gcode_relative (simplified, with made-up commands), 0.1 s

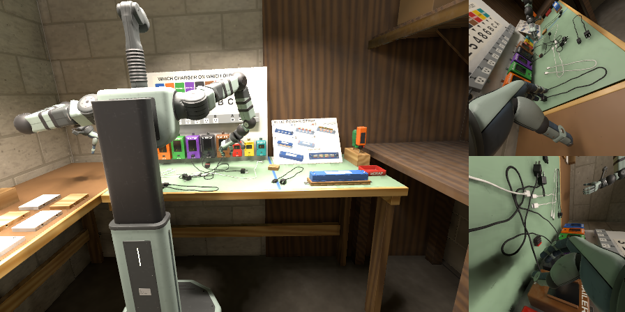R 484 -292 99, 56 4 -83, -6 100 1, 27, tips 13 19 104, 20 59 105, 5 59 105, -8 34 56. L 333 381 174, 0 -1 -100, -43 90 -1, 81, tips 13 10 103, 18 -89 104, 3 -90 105, -11 -90 102. Base. Camera -905 -417 447, 97 6 -25, 5 -100 -5

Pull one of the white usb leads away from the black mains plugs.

T1 G91 G1 X-4.8 Y0.6 Z-4.2 A0.3 B1.8 C3.5 S25.5
T1 M100 (thumb) -0.4 4.0 -1.0
T1 M100 (index) -0.5 -1.0 -0.5
T1 M100 (middle) 0.0 -1.5 -0.5
